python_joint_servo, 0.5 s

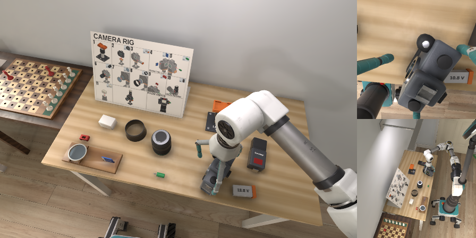R joints 81 81 -68 125 -89 96 -17, 387 -315 105, 1 0 -100, -49 -87 0, 145, tips 0 -55 200, 78 45 200, -78 45 200. Torso joints 247. Base. Camera 146 -202 767, 53 4 -85, 11 -99 2
arm.servo_j([1.411, 1.410, -1.178, 2.177, -1.560, 1.679, -0.298])
arm.gripper.move(0.145)
arm.move_thumb(0.000, -0.055, 0.200)
arm.move_index(0.078, 0.045, 0.200)
arm.move_middle(-0.078, 0.045, 0.200)
torso.move(0.247)
base.move(0.000, 0.000, 0.000)

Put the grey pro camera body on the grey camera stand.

arm.gripper.move(0.084)
arm.move_thumb(0.000, -0.026, 0.196)
arm.move_index(0.040, 0.023, 0.205)
arm.move_middle(-0.040, 0.022, 0.205)
